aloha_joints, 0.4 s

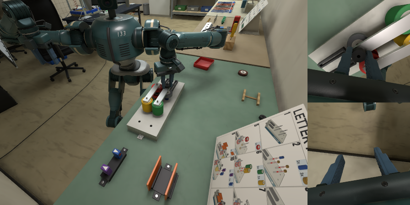R joints 117 68 -77 127 -57 112 -114, 289 -265 242, 0 1 -100, -1 100 1, 62. L joints 105 80 -88 134 -76 100 78, 306 301 132, 0 0 -100, 39 -92 0, 27. Torso joints 285. Base. Camera 844 310 542, -71 -10 -70, -10 99 -5
[1.837, 1.398, -1.532, 2.331, -1.329, 1.751, 1.358, 0.24, 2.046, 1.192, -1.352, 2.217, -0.991, 1.960, -1.986, 0.56, 0.285, 0.000, 0.000, 0.000]

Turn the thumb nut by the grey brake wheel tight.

[1.808, 1.395, -1.503, 2.329, -1.330, 1.757, 0.381, 0.19, 2.046, 1.192, -1.352, 2.217, -0.991, 1.960, -1.986, 0.56, 0.285, 0.000, 0.000, 0.000]
